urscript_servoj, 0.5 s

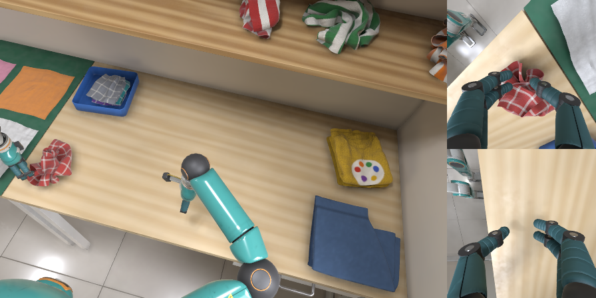R joints 99 80 -57 106 101 -89 47, 509 -243 917, 3 15 -99, 100 5 4, 40, tips 0 -29 146, 12 28 147, -12 28 147. L joints 98 90 -70 109 97 -83 -90, 485 333 859, 0 0 -100, 67 74 0, 28, tips 0 23 145, 12 -23 146, -12 -22 146. Torso joints 379. Base. Camera 141 -401 1842, 53 8 -84, 25 -97 6
servoj([1.7216, 1.3903, -0.9994, 1.8436, 1.7644, -1.5585, 0.8279]) # right
rq_move(175) # right
set_thumb([0.000, -0.029, 0.146]) # right
set_index([0.012, 0.028, 0.147]) # right
set_middle([-0.012, 0.028, 0.147]) # right
servoj([1.7108, 1.5654, -1.2275, 1.8993, 1.6972, -1.4551, -1.5630]) # left
rq_move(198) # left
set_thumb([0.000, 0.023, 0.145]) # left
set_index([0.012, -0.023, 0.146]) # left
set_middle([-0.012, -0.022, 0.146]) # left
set_torso([0.379])
set_base([0.000, 0.000, 0.0000])

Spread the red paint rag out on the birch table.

servoj([1.7174, 1.3891, -1.0014, 1.8433, 1.7625, -1.5553, 0.8269]) # right
servoj([1.6668, 1.5440, -1.2830, 1.9017, 1.6472, -1.3693, -1.5536]) # left
rq_move(207) # left
set_thumb([0.000, 0.020, 0.144]) # left
set_index([0.012, -0.020, 0.145]) # left
set_middle([-0.012, -0.020, 0.146]) # left
set_torso([0.380])
